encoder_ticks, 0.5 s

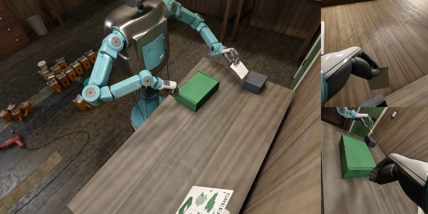R joints 43 64 -51 135 53 -52 25, 404 -154 946, 7 17 -98, 73 66 17, 0, tips 15 43 124, 21 53 125, 4 50 125. L joints 23 54 -39 96 61 27 4, 577 256 978, 78 -50 -37, -42 0 -91, 0, tips 15 -41 123, 21 -51 126, 4 -55 123. Torso joints 310. Base. Camera 898 -735 1804, -45 42 -79, 76 65 -9
2541,2773,1473,3586,2654,1455,2333,0,15,43,124,21,53,125,4,50,125,2312,2657,1600,3144,2736,2356,2096,0,15,-41,123,21,-51,126,4,-55,123,310,0,0,2048

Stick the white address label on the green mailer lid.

2542,2770,1473,3588,2652,1451,2336,0,15,47,123,21,49,124,4,48,124,2311,2658,1600,3143,2736,2359,2098,0,17,-47,121,20,-43,123,4,-53,122,309,9,-128,2073
